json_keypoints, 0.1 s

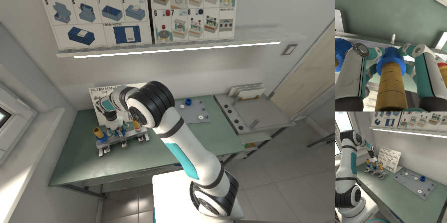R 501 413 119, 0 0 -100, -54 -84 0, 53, tips 0 -34 147, 33 -10 147, 20 28 147, -21 28 146, -33 -11 147. Base. Camera 20 176 816, 65 -12 -75, -18 -98 0
{"arm": {"points": [500.9, 413.1, 238.6, 521.1, 443.9, 118.6, 481.3, 382.3, 118.5], "thumb": [0.0, -33.8, 146.6], "index": [32.6, -10.4, 146.8], "middle": [20.5, 28.4, 146.7], "ring": [-21.0, 28.2, 146.4], "little": [-32.7, -10.8, 146.5]}, "base": [0.0, 0.0, 0.000]}

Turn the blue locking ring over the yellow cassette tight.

{"arm": {"points": [500.8, 413.1, 241.1, 520.9, 443.8, 121.2, 481.5, 382.6, 121.0], "thumb": [0.0, -34.8, 146.6], "ring": [-21.5, 27.7, 146.4], "little": [-33.3, -11.3, 146.5]}}
